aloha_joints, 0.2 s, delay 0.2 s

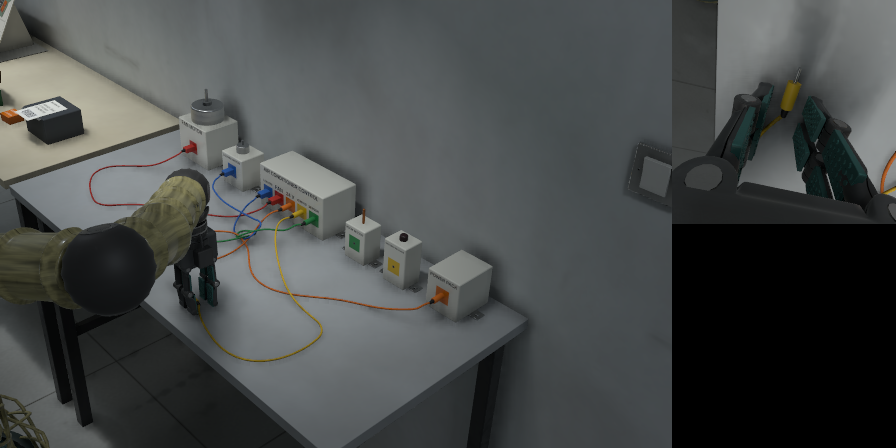R joints 146 65 30 133 -81 -74 -37, 518 -347 23, -1 -5 -100, 100 3 -1, 33. Torso joints 479. Base. Camera -80 -1534 1005, 53 67 -53, 79 -61 2
[2.547, 1.140, 0.516, 2.329, -1.417, -1.291, -0.637, 0.29, 0.479, 0.000, 0.000, 0.000]

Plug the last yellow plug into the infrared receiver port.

[2.534, 1.147, 0.524, 2.331, -1.428, -1.292, -0.634, 0.29, 0.479, 0.000, 0.000, 0.000]
